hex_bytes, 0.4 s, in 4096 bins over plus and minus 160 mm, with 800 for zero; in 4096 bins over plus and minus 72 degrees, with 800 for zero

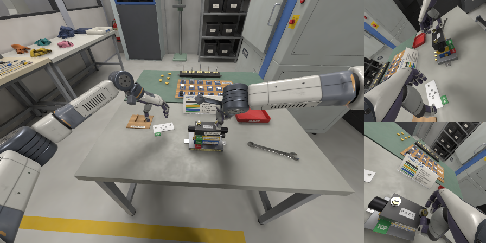R 155 410 427, -1 100 0, 21 1 98, 14, tips 17 26 106, 18 67 108, 6 43 74, -10 40 66, -21 39 60. L -119 422 485, 0 100 0, -93 0 -37, 70, tips 15 -4 125, 21 -90 126, 4 -90 125, -12 -90 122, -27 -91 109. Base. Head -2 43. Camera 533, 0 68 73, 100 0 0

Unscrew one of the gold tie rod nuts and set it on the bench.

8067E37FD7F2800D59DA8800800800800800800800800800800800800800800800800800800800800800445800800800800800800800800800800800800800800800800800800800800
